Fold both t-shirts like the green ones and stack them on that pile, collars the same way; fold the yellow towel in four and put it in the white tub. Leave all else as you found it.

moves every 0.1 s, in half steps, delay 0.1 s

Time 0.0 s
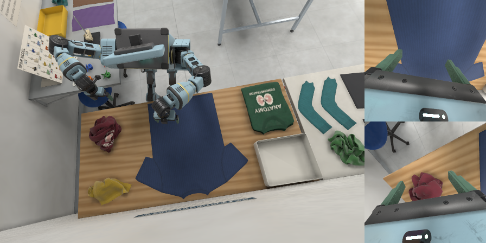C571 R350769385501600500600499491110e301709446 L460763341500600500600500492110e513726393

hold
E510496
E536487
E569475
E598465
E611461
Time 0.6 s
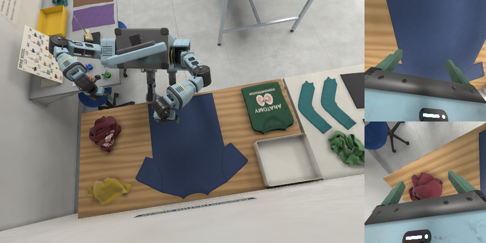C571 R350769385501600500600499491110e301709446 L460763341500600500600500492110e513726393

E605463
E579472
hold
hold
hold
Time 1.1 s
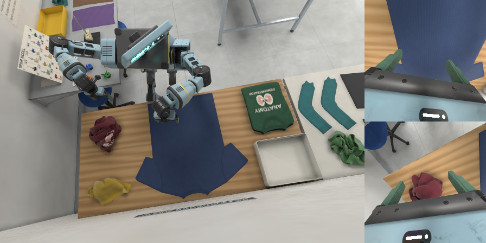C571 R350769385501600500600499491110e301709446 L460763341500600500600500492110e513726393

hold
hold
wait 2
R500496500 L500496500e501506496
R500484500e504482504 L500484500e503518486
R501470501e507466507 L500468500e500520480
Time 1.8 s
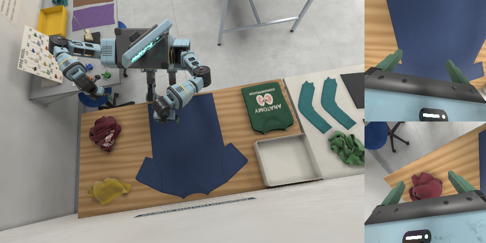C571 R350768385501600500600499491110e301708446 L460762341500600500600500492110e513727393

R501456501e509454511 L501456501e494512480
R500446500e509450511 L500446503e488502483
R500448500e509452508 L500450500e487492487
R499456501499500501500e506456506 L500456500499500499500e490480496
R500460500e503458506 L500462500e494470500
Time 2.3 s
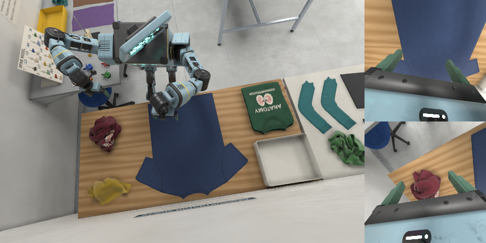C571 R350755386501600500600499491110e304697448 L460749341500600500600500492110e511728389

R500458500e504456504 L500458500e494462503
R500458500e506454503 L500458500e494458506
R499462499501500499500e506456503 L499462499e496460504
R500474497e504460499 L500476497501500501500e499466504
Re501476496 Le500482503
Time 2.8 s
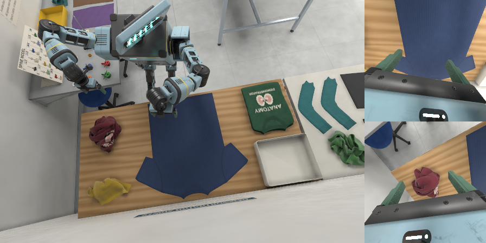C571 R350744385501600499600499491110e305685449 L460738341500600499600499492110e509718389

L500502497
hold
R500498500500500500500
hold
hold
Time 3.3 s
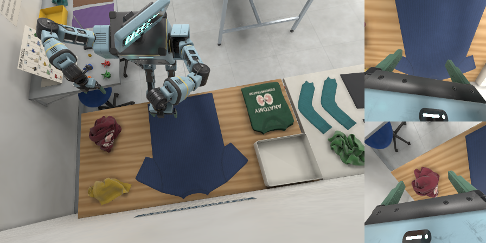C571 R350744385501600500600499491110e305682449 L460738340500600500600500492110e509716390

B500502500
B501505500
B502509499
B503513499
B504516499
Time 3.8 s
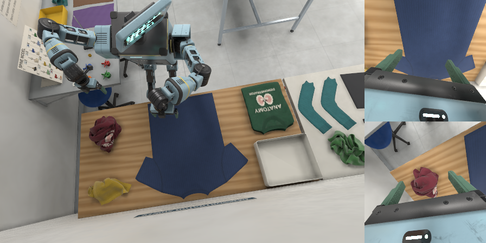C571 R352744385501600500600499491110e307682448 L462738340500600500600500492110e511716389

L503500500 B505520499
B505524498
B506527498
B507529498
B507532498
